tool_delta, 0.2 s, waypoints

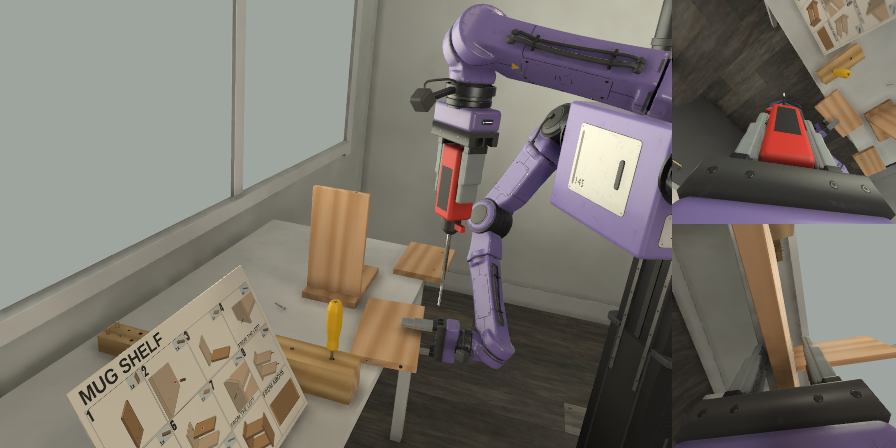R 219 688 1163, -98 1 20, -1 -100 0, 50. L 193 216 787, 0 100 0, -39 0 92, 46. Base. Camera 1458, 3 34 94, 100 -7 0

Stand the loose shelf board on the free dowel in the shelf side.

R500500499500500500460 L500500499500500500490 B500500500
